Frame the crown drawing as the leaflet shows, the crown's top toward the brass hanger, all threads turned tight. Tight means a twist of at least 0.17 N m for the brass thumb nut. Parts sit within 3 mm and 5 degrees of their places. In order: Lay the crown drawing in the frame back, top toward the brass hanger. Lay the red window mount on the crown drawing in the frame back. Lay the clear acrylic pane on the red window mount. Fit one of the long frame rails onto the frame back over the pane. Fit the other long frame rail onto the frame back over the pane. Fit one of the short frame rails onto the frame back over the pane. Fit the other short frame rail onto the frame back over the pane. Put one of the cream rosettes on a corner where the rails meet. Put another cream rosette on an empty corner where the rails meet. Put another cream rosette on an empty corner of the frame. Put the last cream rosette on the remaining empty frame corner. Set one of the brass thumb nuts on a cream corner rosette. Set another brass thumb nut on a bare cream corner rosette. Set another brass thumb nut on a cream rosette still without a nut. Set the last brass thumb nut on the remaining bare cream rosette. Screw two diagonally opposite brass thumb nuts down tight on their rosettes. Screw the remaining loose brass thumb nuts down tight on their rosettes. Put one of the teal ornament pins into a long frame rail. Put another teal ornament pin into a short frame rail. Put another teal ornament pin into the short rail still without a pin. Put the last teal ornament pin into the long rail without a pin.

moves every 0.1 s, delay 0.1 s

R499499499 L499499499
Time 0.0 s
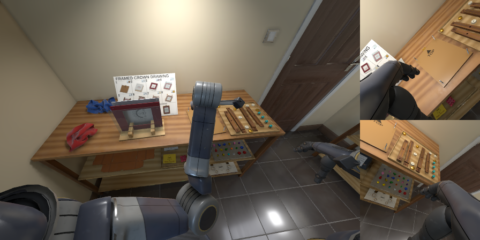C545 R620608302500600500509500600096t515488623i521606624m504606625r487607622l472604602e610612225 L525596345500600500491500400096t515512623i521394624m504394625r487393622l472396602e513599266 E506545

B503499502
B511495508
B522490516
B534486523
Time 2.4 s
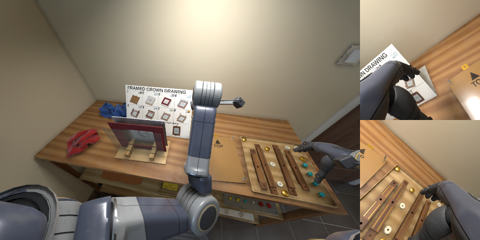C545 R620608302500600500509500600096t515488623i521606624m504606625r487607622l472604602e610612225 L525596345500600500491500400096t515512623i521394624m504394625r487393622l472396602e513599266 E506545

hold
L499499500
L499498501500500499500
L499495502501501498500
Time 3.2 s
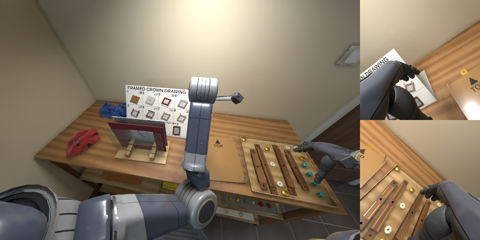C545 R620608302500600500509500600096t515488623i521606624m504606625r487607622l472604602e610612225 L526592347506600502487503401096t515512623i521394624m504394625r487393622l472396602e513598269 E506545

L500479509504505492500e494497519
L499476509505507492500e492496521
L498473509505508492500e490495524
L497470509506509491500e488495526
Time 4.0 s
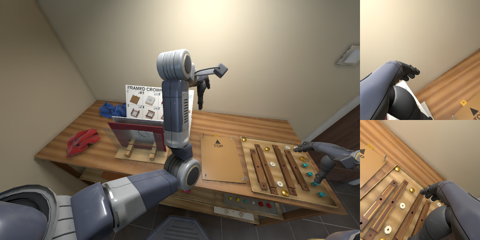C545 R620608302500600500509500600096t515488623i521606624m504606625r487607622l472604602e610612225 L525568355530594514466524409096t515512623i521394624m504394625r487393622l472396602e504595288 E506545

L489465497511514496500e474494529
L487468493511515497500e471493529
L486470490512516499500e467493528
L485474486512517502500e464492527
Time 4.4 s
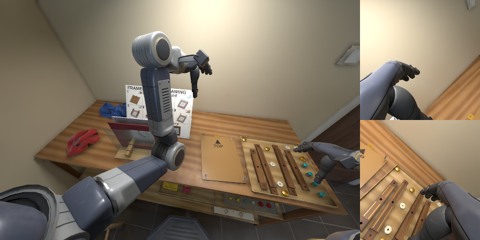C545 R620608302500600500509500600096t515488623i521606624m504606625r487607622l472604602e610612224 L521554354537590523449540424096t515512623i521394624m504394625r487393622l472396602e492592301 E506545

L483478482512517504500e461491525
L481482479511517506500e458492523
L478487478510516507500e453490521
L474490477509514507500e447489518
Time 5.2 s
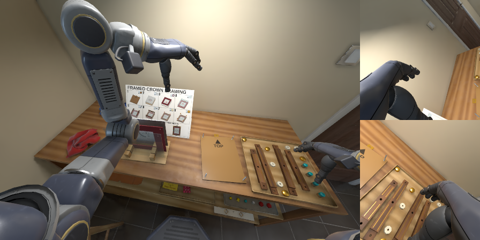C545 R621608302500600500509500600096t515488623i521606624m504606625r487607622l472604602e611612224 L502542337530589534419543461096t515512623i521394624m504394625r487393622l472396602e451582317 E506545

L471501479499495502500e443485493
L474505479498493502500e446486489
L476509479497493503500e449486485
L478513479495493504500e451485481
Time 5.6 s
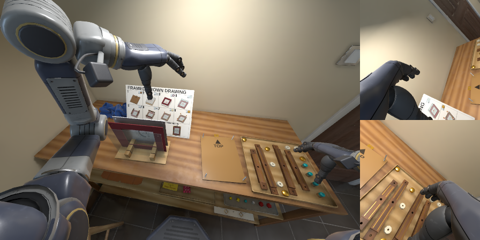C545 R621608302500600500509500600096t515488623i521606624m504606625r487607622l472604602e611612224 L490544328524590536421539454096t515512623i521394624m504394625r487393622l472396602e427576314 E506545

L479517480493492504500e455486478
L480520480492492504500e458488475
L482522480492492505500e463489475
L483523481491492505500e467489474
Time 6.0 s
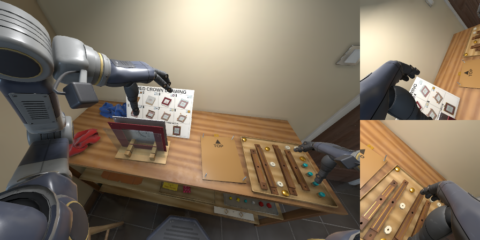C545 R621608302500600500509500600096t515488623i521606624m504606625r487607622l472604602e611612225 L481552319514595529425529441096t515512623i521394624m504394625r487393622l472396602e407570305 E506545

L484522482491492504500e471488473
L485521483491492503500e475489473
L486520484491492503500e479490475
L487519484491492503500e482491477
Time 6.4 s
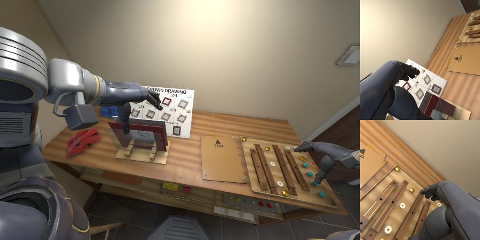C545 R621608302500600500509500600096t515488623i521606624m504606625r487607622l472604602e611612225 L474562311505598517432516429096t515512623i521394624m504394625r487393622l472396602e394565293 E506545

L488517485491493502500e485494479
L490515487492494502500e487494481
L492512489494495502500e491494485
L494509491496496501500e493495487
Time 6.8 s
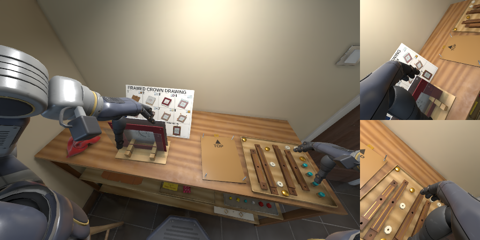C545 R621608302500600500509500600096t515488623i521606624m504606625r487607622l472604602e611612225 L470569306502600505438505421096t515512623i521394624m504394625r487393622l472396602e387562283 E506545

L495506494497497501500e496496491
L497504496498498501500e497497495
L499502497499499500500
hold
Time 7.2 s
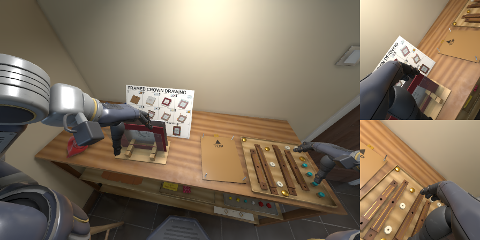C545 R621608302500600500509500600096t515488623i521606624m504606625r487607622l472604602e611613225 L468573303500600500443500418096t515512623i521394624m504394625r487393622l472396602e385560279 E506545

L499499499
hold
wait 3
L500499498
hold
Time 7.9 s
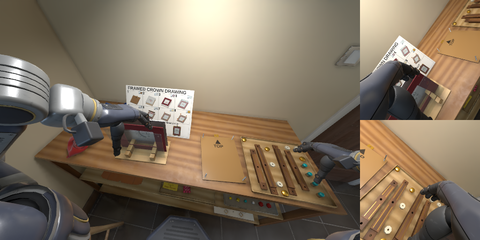C545 R621608302500600500509500600096t515488623i521606624m504606625r487607622l472604602e611613225 L468573303500600500443500418096t515512623i521394624m504394625r487393622l472396602e385561279 E506545

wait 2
L499500499
Ri501500500r500487501l500497502
Ri502500500m501500500r500460494l502476507
Rm502500500r502439468l506444494
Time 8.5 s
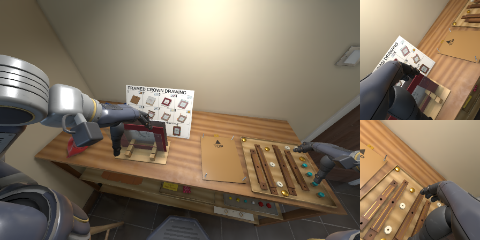C545 R621608302500600500509500600096t515488623i521606624m504606625r487604622l472604602e611613225 L468573302500600500443500418096t515512623i521394624m504394625r487393622l472396602e385560278 E506545

Ri502500500m502500500r503448450l507438465
Rr502474452l505460454
Rr501494473l502489463
Rl500500487
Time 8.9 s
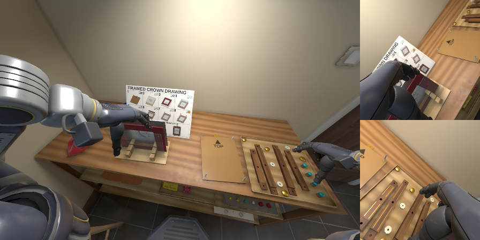C545 R621608302500600500509500600096t515488623i524605624m506606625r490540572l479537569e611613225 L468573302500600500443500418096t515512623i521394624m504394625r487393622l472396602e385561278 E506545

Rl501500497
Rr500500499l501500498
Li501500500r500513502l500503502
Li502500500m501500500r500540494l502524507
Lm502500500r502562468l506556494
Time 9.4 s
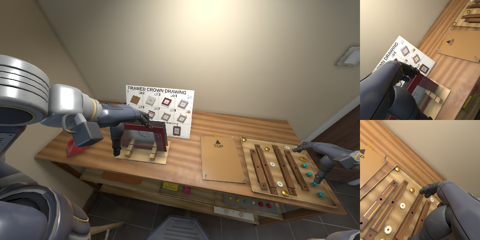C545 R621608302500600500509500600096t515488623i524605624m506606625r490540567l479538561e611613225 L468573302500600500443500418096t515512623i521394624m504394625r487395622l472396602e385561278 E506545

Rl500500499 Li502500500r503553450l507562465
Lr502526453l505540454
Lr501505473l502511463
Lr500500490l500500487
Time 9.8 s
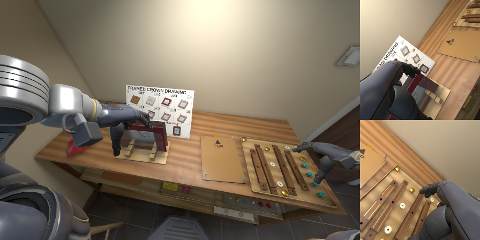C545 R621608302500600500509500600096t515488623i524605624m506606625r490540566l479539560e611613225 L468573302500600500443500418096t515512623i524395624m506394625r490460573l479462569e385561278 E506545

Lr500499497l501500497
R500497499 L500497499r500500498l500500498
R500492499e502493501 L500492499l501500498e500493501
R499485499e501486500 L499486499e500486500
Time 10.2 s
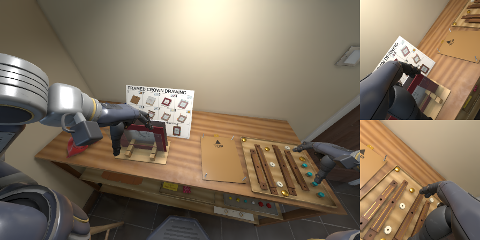C545 R621608302500600500509500600096t515488623i524605624m506606625r490540566l479539560e611612225 L468572303500600500443500418096t515512623i524395624m506394625r490459567l479462561e385560279 E506545

R499479499e501480501 L499480498l500499499e500480500
R499475499e503477502 L499475498e501476501
R500475499e503477502 L500475499e501477502
R500478499e501479501 L500478499e501479501
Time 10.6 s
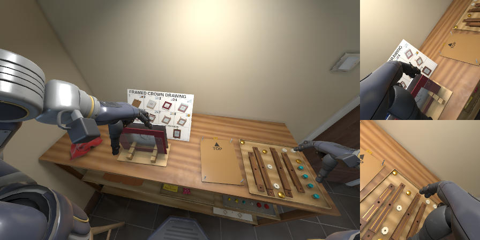C545 R621606302500600500509500600096t515488623i524605624m506606625r490540566l479539560e612612225 L468570302500600500443500418096t515512623i524395624m506394625r490460566l479461560e385560279 E506545

R499480499e500480500 L499480499e500480500
R499480499e500480500 L499480499e500480500
R499479499e500480500 L499480499e500480500
R500480499e500480500 L499480499e500480500
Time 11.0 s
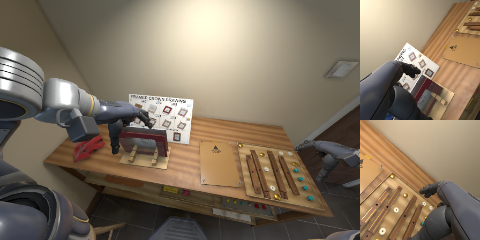C545 R621606302500600500509500600096t515488623i524605624m506606625r490540566l479539560e612612225 L468570302500600500443500418096t515512623i524395624m506394625r490460566l478461560e385560279 E506545

R500480499e500481500 L500480499e500481500
R500481499e499481500 L500481499e500481501
R499480499e499480500 L500480498e500481500
R499479499e500479500 L499480498e500480500
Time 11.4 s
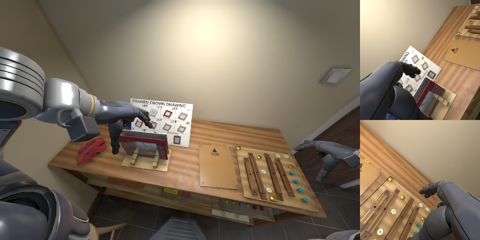C545 R621606302500600500509500600096t515488623i524605624m506606625r490540566l479539560e612612225 L468570302500600500443500418096t515512623i524395624m506394625r490460566l478461560e385560279 E506545

R499480499e499480500 L499480499e500481500
R500484499e496483499 L499484499e499484499
R500491499e496489499 L500491499e499490499
hold
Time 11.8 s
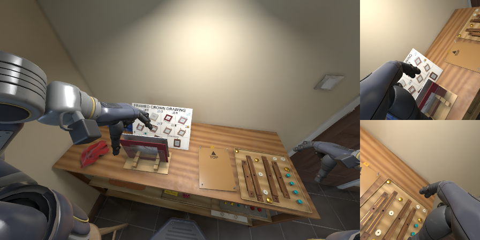C545 R621608303500600500509500600096t515488623i524605624m506606625r490540566l479539560e611613225 L468572302500600500443500418096t515512623i524395624m506394625r490460566l478461560e385561279 E506545

hold
hold
hold
L499499498
B500499503
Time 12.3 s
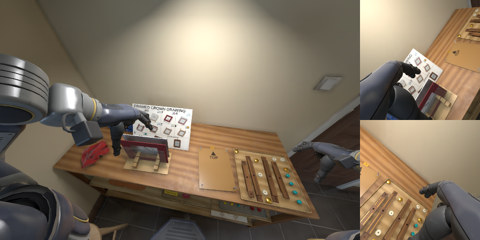C545 R621608302500600500509500600096t515488623i524605624m506606625r490540566l479539560e611612225 L468572303500600500443500418096t515512623i524395624m506394625r490460566l478461560e385560279 E506545

B498496514
B496491531
B494486547
B492483559
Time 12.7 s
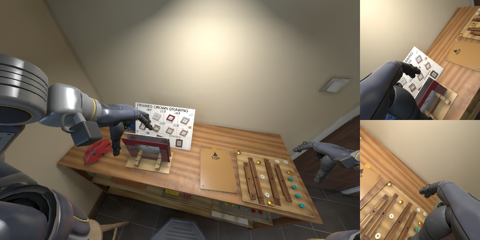C545 R621608302500600500509500600096t515488623i524605624m506606625r490540566l479539560e611612224 L468572302500600500443500418096t515512623i524395624m506394625r490460566l478461560e385560278 E506545

B491481565
B492481567
B493482564
B493484556
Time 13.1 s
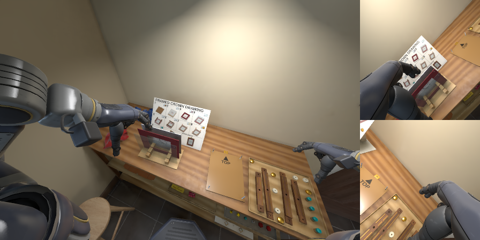C545 R621608303500600500509500600096t515488623i524605624m506606625r490540566l479539560e611612225 L468572302500600500443500418096t515512623i524395624m506394625r490460566l478461560e385560279 E506545

B494487544
B496492528
B499497512
hold
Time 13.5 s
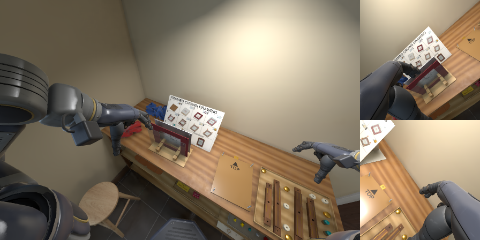C545 R621608303500600500509500600096t515488623i524605624m506606625r490540566l479539560e610612225 L468572303500600500443500418096t515512623i524395624m506394625r490460566l478461560e384560279 E506545

hold
hold
hold
hold
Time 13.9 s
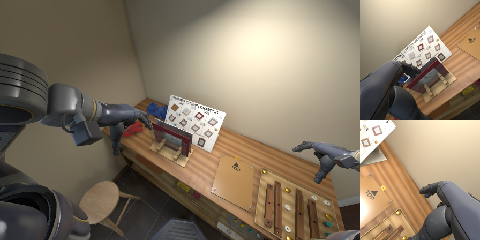C545 R621608303500600500509500600096t515488623i524605624m506606625r490540566l479539560e611612224 L468572302500600500443500418096t515512623i524395624m506394625r490460566l478461560e385560278 E506545

hold
hold
hold
E498501
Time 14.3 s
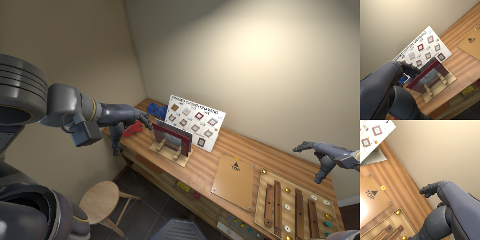C545 R621608302500600500509500600096t515488623i524605624m506606625r490540566l479539560e611612225 L468572302500600500443500418096t515512623i524395624m506394625r490460566l478461560e385560279 E506545

E482512
E456528
E433543
E428547
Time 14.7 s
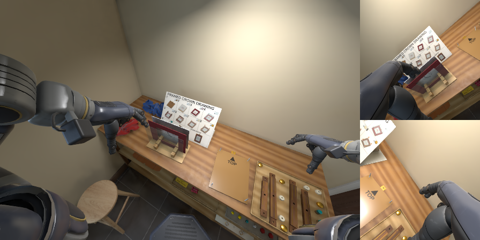C547 R618608307500600500505500600096t515488623i524605624m506606625r490540566l479539560e611612229 L465572301500600500446500416096t515512623i524395624m506394625r490460566l478461560e383560274 E504546

E445536
hold
hold
hold
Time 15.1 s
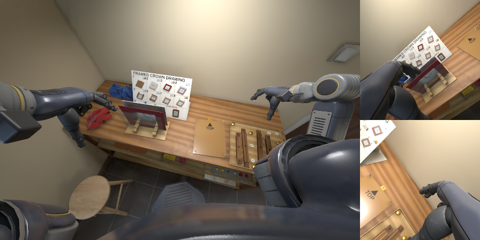C557 R592604338500600500477500597096t515488623i524605624m506606625r490540566l479539560e607608262 L447568290500600500471500404096t515512623i524395624m506394625r490460566l478461560e375556241 E488557

hold
hold
hold
L502504499498497500500t500498501i500503501m500502500
L504509500496493500500t500490501i500513501m500510500
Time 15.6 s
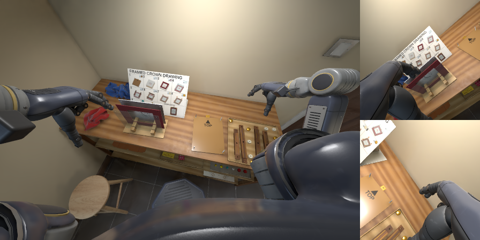C558 R590604340500600500476500597096t515488623i524605624m506606625r490540566l479539560e606608263 L446568290500600500473500404096t515512623i524395624m506394625r490460566l478461560e375556240 E487557

L506514502494489501500t500489501i500515501m500512500
L507518503492486501500t500486501i500512500m500512500
L509521503491485500500t500488500i500510500m500512500e506482519
R499500499t500504501i500493501m500496500 L509522503491484500500t500487500i500511500m500512500e508494530
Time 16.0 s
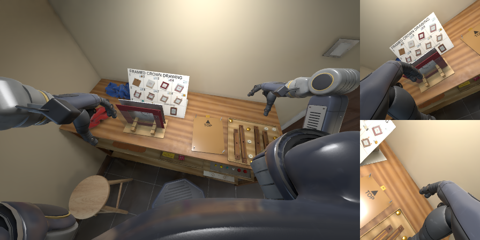C558 R590604340500600500476500597096t515488623i524605624m506606625r490540566l479539560e606608263 L449575291500599489491489401076t515499625i524410626m506407625r490460566l478461560e376549243 E487557

R490500500500501500500t500512501i500485501m500488500 L509522503490483500500t500488500i500511500m500512500e511499536
R480501503t500511501i500486501m500488500 L508522503490483500500t500488500i500511500m500512500e511496530
R467503505500502500500t500513500i500489500m500488500 L508522503491484500500t500489500i500511500m500512500
R457504506500503500500t500512500i500489500m500488500 L508522502491484499500t500491500i500506500m500510500
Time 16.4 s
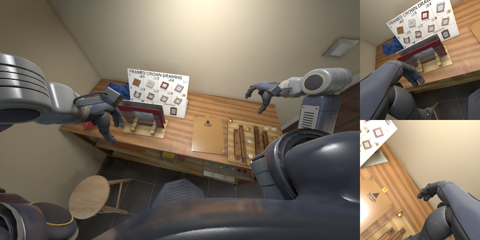C558 R586604341500600500477500597082t515497624i524592626m506597625r490540566l479539560e605608264 L452584292505597476512476404050t515486625i524422626m506420625r490460566l478461560e380547256 E487557

R451504507501504500500t500513500i500489500m500488500 L507522502491484497500t500498500i500505500m500505500e508507518
R448504508501504500500t500514500i500489500m500488500 L507522502492484495500t500497500i500502500m500503500e505516514
R448504508500504500500t500512500i500488500m500488500 L507522502492484495500t500498499i500503499l500500499e505516512
R449504508500504500500t500510500i500488500m500488500 L507522502492483495500t500490498i499505499m500505499r500500498l501500498
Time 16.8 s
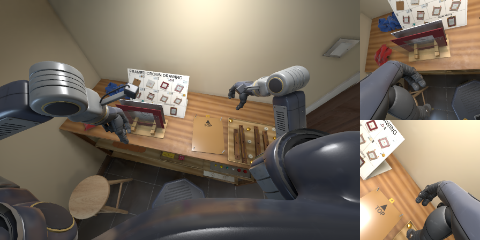C558 R563606344500600500483500598050t515514624i524578626m506581625r490540566l479539560e602610273 L457595293518592465535460415034t515479625i524430626m506429625r490460566l478461560e383549264 E487557

R449505508500504500500t500509500i500489500m500488500 L508522502492483495500t500499500i500499500m501500500r500500501l501500500
R449505508500504500500t500509500i500494500m500493500e484493537 L508522502492484495500i500498500r500500501
R449504508501504501500t500505500i500496500m500495500e481491538 L507523502492484495500r500500501l500500501
R449504508501504501500t500503500m500496500e476492538 L507523501492484495500i500499500m500499500
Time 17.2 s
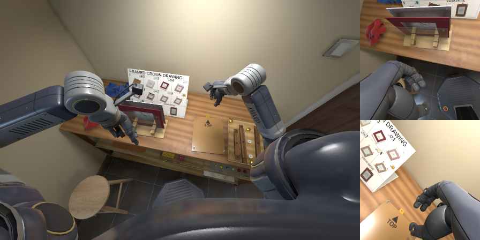C558 R540609348500600500489500599027t515525624i524566626m506568625r490540566l479539560e596608289 L461604294534585460551447432030t515476624i524430625m507430625r490460566l479461560e384555268 E487557

R449505508500503500500i500498499m500498499e471492537 L507522501492484494500
R448505508500503500500t501511497i499494498m500495498r500500498l500501498e467491535 L507522501493484493500
R448504508501504500500t500503499i500499499m500498499r500500499l500501500e465490533 L507523501494484493500
R449504508501504501500t501508498i499497499m500496499r500500498l500501498e462490529 L507523500496484492500
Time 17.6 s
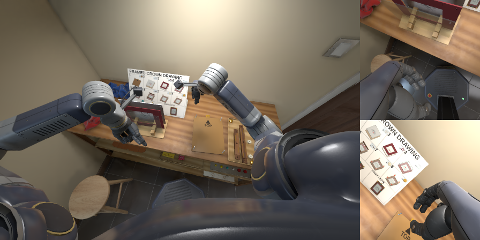C558 R521611351500600500493501600021t515528624i524563625m506565625r490540566l479539560e584604305 L464613295550577460559436450032t515477624i524430625m507430625r490460566l479461560e385564267 E487557

R449504508500504501500t501510497i499496499m500494498r500500497l501500497e460490525 L507522501497483491500
R449504508500504500500l501500497e458490522 L508522500496483491500
R450504508501503500500t499493502i501504501m500504502r500500502l500500502e458489519 L508523500496484491500
R450505508501503500500r500500502l500500502e458488515 L508523500497484491500
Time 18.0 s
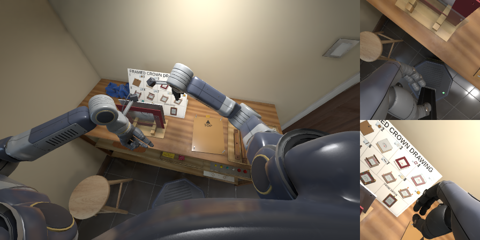C558 R495613355501600500500500600002t517541621i522558623m506558622r490540563l479539556e566599316 L469624296570565472559424472032t515477624i524430625m507430625r490460566l479461560e384575262 E487557

R450505508500504501500i501506502r500500502e456487512 L508523500497484491500
R449504508500504501500r500500501l500500501e455486508 L508523500496484491500
R450504508501504501500e454485505 L508523500497483491500
R450504508501503500500 L509522500498483491500
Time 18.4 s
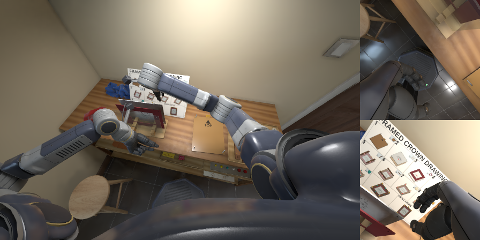C558 R476615359500600499506501600021t515529624i524565625m506565625r490540565l479539559e546593321 L472633297582555485553416488032t515477624i524430625m507430625r490460566l479461560e384586253 E487557

R450505508501503500500 L509522499500484491500
R451504509501504501500 L509523499501484491500
R454504508500504501500 L509524499501483490500e509521468
R459505507500503501500 L510523499501483491500
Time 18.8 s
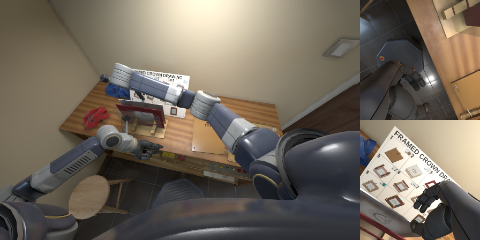C558 R451618363501600500512500599022t515528624i524565626m506565625r490540566l478539559e525586320 L477644299591540509540408502032t515477624i524430625m507430625r490460566l479461560e387597240 E487557

R471510506501502501500 L510522499502485492500
R483515504 L510520499502486492500
R493515502 L508517500501488493500
R499511501 L507513500501491495500
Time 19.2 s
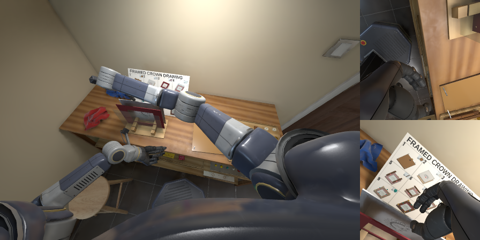C558 R439623365500600500515500599022t515528624i524565626m506565625r490540566l478539559e511580314 L481653300591527531526404508032t515477624i524430625m507430625r490460566l479461560e393605227 E487557

L505509499500494497500
R502501499 L503505499500496498500
L501502499500498499500
hold
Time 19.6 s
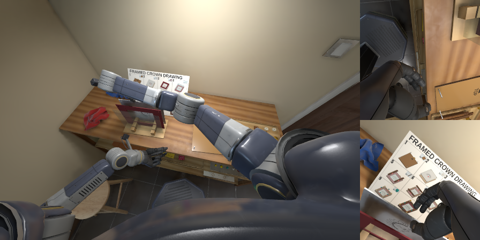C558 R438626365500600500514500599022t515528624i524565626m506565625r490540566l478539559e510581313 L482656300589522539521403509032t515477624i524430625m507430625r490460566l479461560e396608221 E487557

L501500499
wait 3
R502499499 L502499499
R503498498
hold
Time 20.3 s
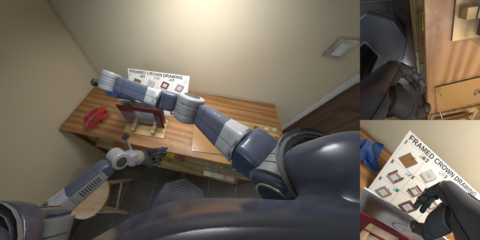C558 R439625365500600500514500599022t515528624i524565626m506565625r490540566l478539559e510581313 L482656300589523539521403509032t515477624i524430625m507430625r490460566l479461560e396608221 E487557

R502499499
hold
hold
R501507499500501500500
R502515499
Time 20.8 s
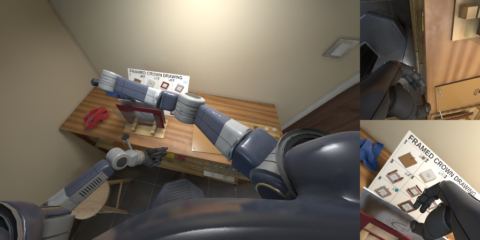C558 R439625365500600500515500599022t515528624i524565626m506565625r490540566l478539559e511581313 L482656300589523539521403509032t515477624i524430625m507430625r490460566l479461560e396608221 E487557

R503518499
R502517500
R502514500 L502500500
R501509499
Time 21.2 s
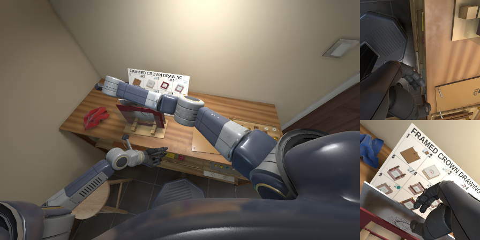C558 R439632365500600500515500599022t515528624i524565626m506565625r490540566l478539559e510584312 L482656300589523539521403509032t515477624i524430625m507430625r490460566l479461560e396608221 E487557

R502505498
hold
hold
Rt500504500i500495500m500496500
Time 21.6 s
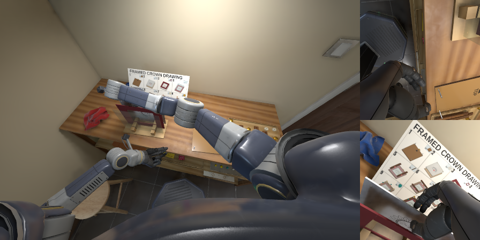C558 R439636365500600500515500599022t515528624i524565626m506565625r490540566l478539559e510585311 L482656300589523539521403509032t515477624i524430625m507430625r490460566l479461560e396608221 E487557

Rt500505500i500494500m500495500
Ri500494500m500495500
Rt500504500i500494500m500495500
Rt500504500i500494500m500495500
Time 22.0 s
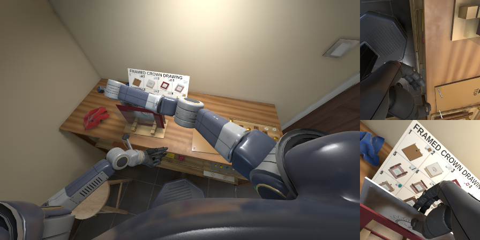C558 R439635365500600500515500599012t515533624i524559626m506560626r490540566l478539559e510585311 L482656300589523539521403509032t515477624i524430625m507430625r490460566l479461560e396608221 E487557

Rt500504500i500494500m500495500
Rt500504500i500494499m500494499
Rt500504500m500495499
Rt500502500i500498500m500496500
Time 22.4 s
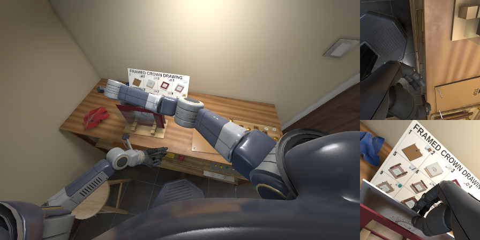C558 R439635365500600500515500599002t515537624i524553626m506554625r490540566l478539559e510585311 L482656300589523539521403509032t515477624i524430625m507430625r490460566l479461560e396608221 E487557

R501499499t501514495i498492497m500495497r500501499l501500499
Rt503528487i496485493m499489493r500500497l501500497
Rt505538478i494480489m499484488
Rt505536479i494481490m499484490r500500497
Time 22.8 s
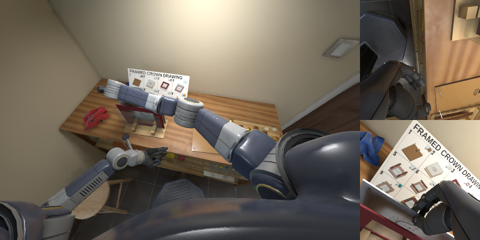C558 R439635365500600500515500599000t516539624i526551625m506552624r490540564l479539558e510585311 L482656300589523539521403509032t515477624i524430625m507430625r490460566l479461560e396608221 E487557

Rt505537479i492480490m499484490r500500497l501500498
Rl501501498
R502497499t506536480m499483490r500500497l500501498
R502489499r500500497l500500498e500492504
